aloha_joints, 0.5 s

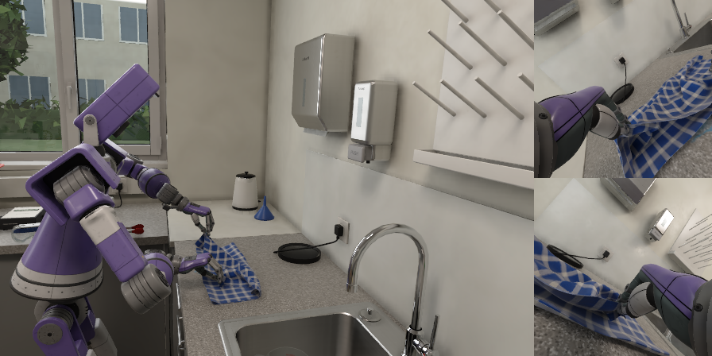R joints 48 32 -94 117 -47 -99 98, 408 -71 948, 69 -12 -71, 70 -13 70, 0, tips 13 42 125, 22 49 125, 3 48 126, -12 47 121. L joints 64 79 -81 137 9 -47 75, 401 205 1013, 30 -9 -95, -92 25 -31, 0, tips 15 -45 124, 22 -52 126, 2 -47 124, -13 -47 122. Torso joints 522. Camera 220 -1231 1524, 28 94 -19, 96 -28 4
[1.113, 1.371, -1.412, 2.397, 0.166, -0.814, 1.301, 0.00, 0.015, -0.045, 0.124, 0.022, -0.052, 0.126, 0.002, -0.047, 0.124, -0.013, -0.047, 0.122, 0.835, 0.557, -1.649, 2.047, -0.812, -1.736, 1.706, 0.00, 0.013, 0.042, 0.125, 0.022, 0.049, 0.125, 0.003, 0.048, 0.126, -0.012, 0.047, 0.121, 0.522]

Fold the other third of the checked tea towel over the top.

[1.113, 1.371, -1.412, 2.397, 0.166, -0.814, 1.301, 0.00, 0.020, -0.076, 0.106, 0.018, -0.028, 0.114, 0.005, -0.039, 0.120, -0.013, -0.048, 0.122, 0.847, 0.570, -1.626, 2.142, -0.804, -1.778, 1.631, 0.01, 0.019, 0.075, 0.109, 0.018, 0.030, 0.116, 0.005, 0.037, 0.120, -0.012, 0.047, 0.121, 0.522]
